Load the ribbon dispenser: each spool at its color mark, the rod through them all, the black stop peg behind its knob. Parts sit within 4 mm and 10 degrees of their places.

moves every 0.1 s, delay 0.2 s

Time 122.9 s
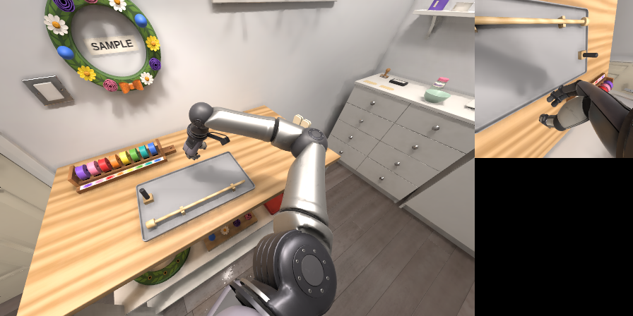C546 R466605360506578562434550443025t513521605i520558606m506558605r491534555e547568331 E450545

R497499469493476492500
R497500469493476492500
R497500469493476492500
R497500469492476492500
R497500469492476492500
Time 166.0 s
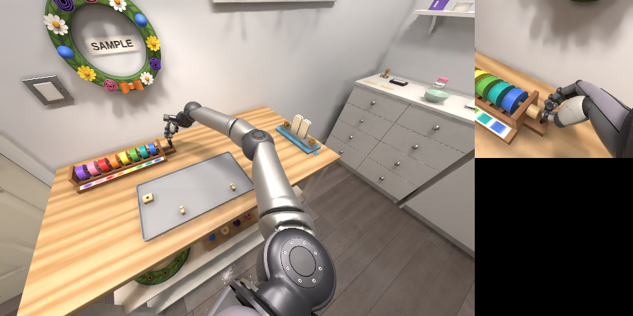C546 R426609392452583471448500586009t513528605i521548606m505550605r491536548e516573335 E450545

R497503497
R499504498
R500505499
R500505499
R500505499
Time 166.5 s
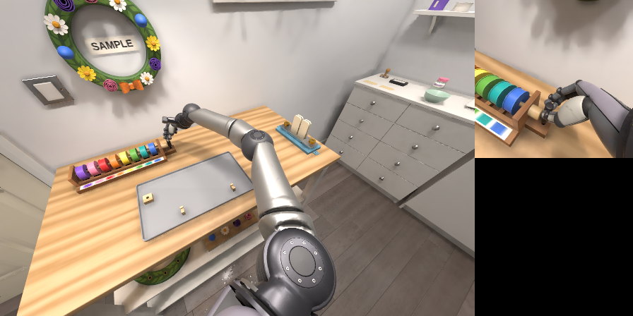C546 R425611391452583472448498586009t513528605i521548606m505550605r491536548e516574335 E450545

R500505498
R501506498
R501506499
R501505499
R500503499
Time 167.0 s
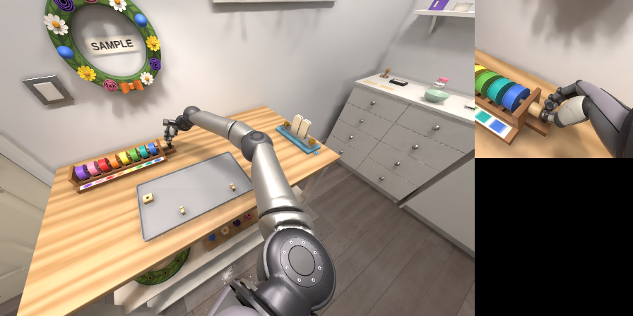C546 R425614391452583472448498586009t513528605i521548606m505550605r491536548e516575335 E450545

hold
hold
hold
hold
hold
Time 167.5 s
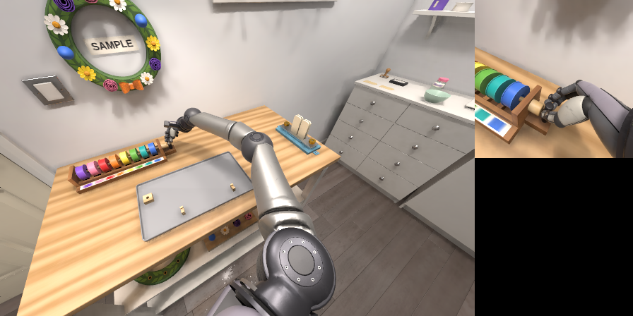C546 R425615392452583472448498586009t513528605i521548606m505550605r491536548e516575335 E450545

R500501499
hold
Rt500512496i498492497r500501499
R500499499
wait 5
Rt500508498i499495499m500496499
Rt500502500i500499500m500499500
Rt500499500i500501500m500501500
Rt500498500i500502500m500502500
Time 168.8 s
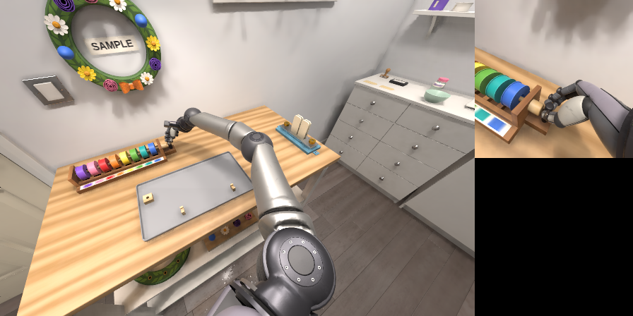C546 R425614392452583472448498586010t513527605i521549606m505550606r491537547e515575335 E450545

Rt500497500i500503500m500504500
Rt500496500i500505500m500505500
Rt500491500i500511500m500509500r500499504
Rt500493500r500497505
Ri499507500r500499505
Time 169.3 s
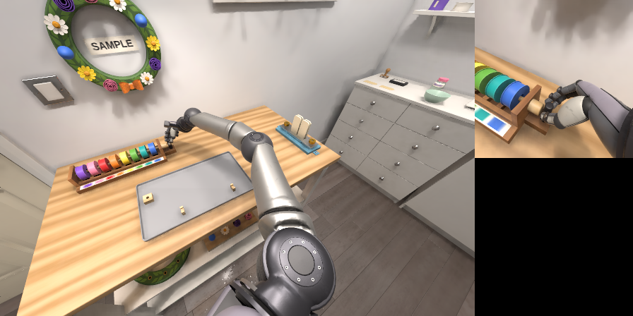C546 R425615392452583472448499586019t513523605i521553606m505555605r491537547e515575335 E450545

Rr500499504
Rr501499504
hold
hold
hold
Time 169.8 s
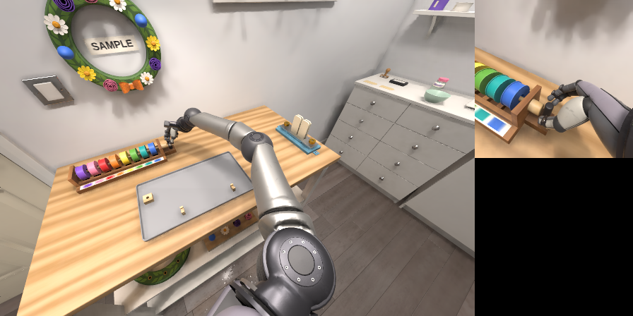C546 R425615392452583472448498586032t513517605i520562606m506561606r492534555e515575335 E450545

R500497498
R500492498
R500484498
R501470497502500499500
R503458495504500499500
R508453490510500497500
R513455485516500496500
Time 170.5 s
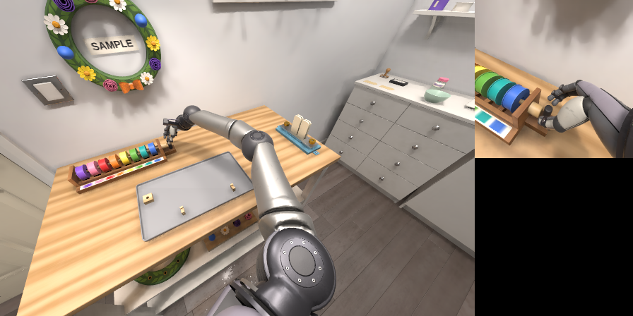C546 R425610391452584473448498586032t513517605i520562606m506561606r492534555e516572335 E450545

R516462481521500495500
R518470479523499495500e537486497
R518476478524499495500
R518480478524499495500
R518481478524500494500
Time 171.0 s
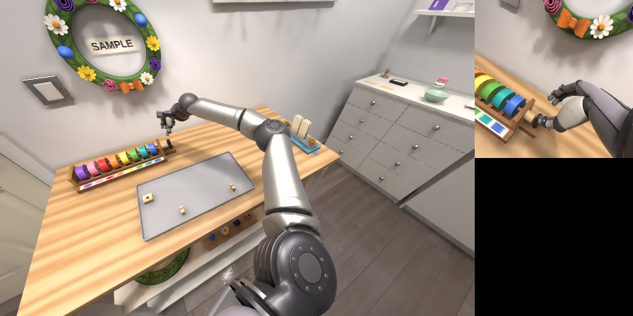C546 R431594386458591496447479582032t513517605i520562606m506561606r492534555e529564334 E450545

R517482479523500495500
R514484482519500496500
R510488487514499497500
R506492492509500498500
hold
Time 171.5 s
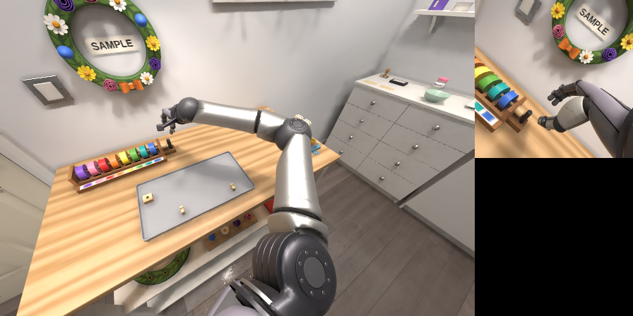C546 R437588380463591520446461574032t513517605i520562606m506561606r492534555e539563333 E450545

hold
hold
hold
hold
hold
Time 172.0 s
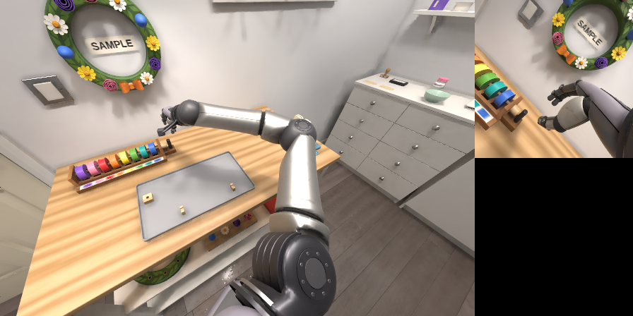C546 R438587379464590525445458572032t513517605i520562606m506561606r492534555e540563332 E450545

hold
hold
hold
hold
hold
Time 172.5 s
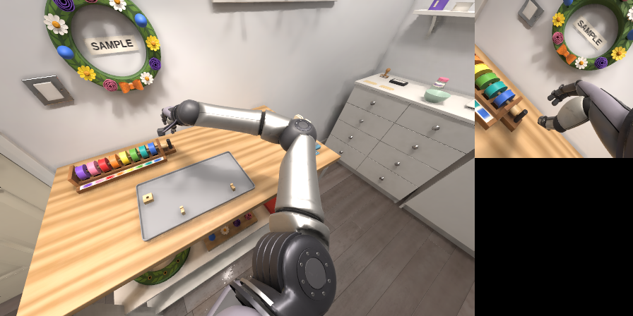C546 R438587379464590525445458572032t513517605i520562606m506561606r492534555e540563332 E450545

hold
hold
hold
hold
hold
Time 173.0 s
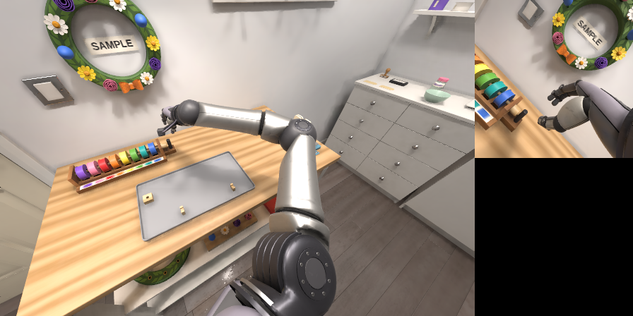C546 R438587379464590525445458572032t513517605i520562606m506561606r492534555e540563332 E450545

done
